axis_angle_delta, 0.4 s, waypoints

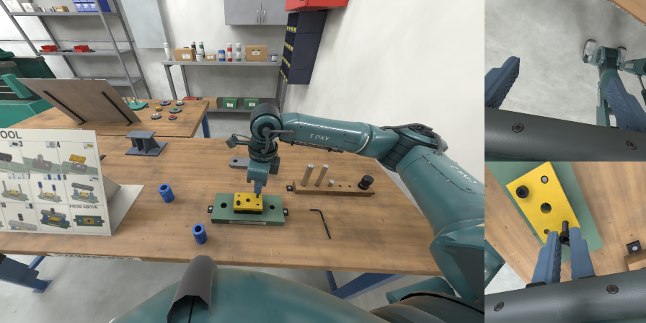R 398 -131 109, 0 0 -100, 88 -47 0, 11. L 272 389 134, 0 0 -100, 0 -100 0, 97. Base. Head -13 41. Camera 111 -18 476, 73 -16 -66, -22 -98 0

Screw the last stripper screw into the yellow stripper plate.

right position: 0.0 0.0 -1.0; rotation: 0.09 0.01 -1.00 0.1; gripper: 0.0
base: 0.0 0.0 0.0
head: 0.1 0.0
